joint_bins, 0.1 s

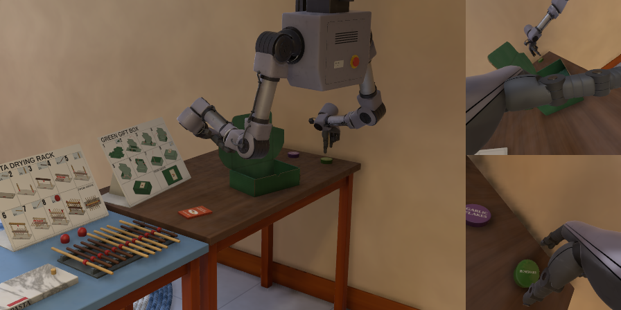R joints -3 25 78 -9 -58 69, 413 -545 873, 0 0 -100, 50 -86 0, 92, tips 15 -8 124, 25 97 127, 5 101 126, -11 40 66, -27 37 60. L joints 2 9 110 60 -103 -66, 380 159 982, -6 -21 -98, -6 98 -21, 93, tips 115 2 63, 26 -106 124, 5 -106 126, -16 -107 122, -39 -101 104. Torso joints 624. Base. Camera -1455 1790 1707, 71 -65 -28, -68 -73 0

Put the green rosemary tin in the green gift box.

121 133 132 131 129 134 245 128 128 128 128 128 128 128 128 128 128 128 128 128 128 128 128 128 128 128 128 128 246 128 128 128 128 128 128 128 128 128 128 128 128 128 128 128 128 130 129 132
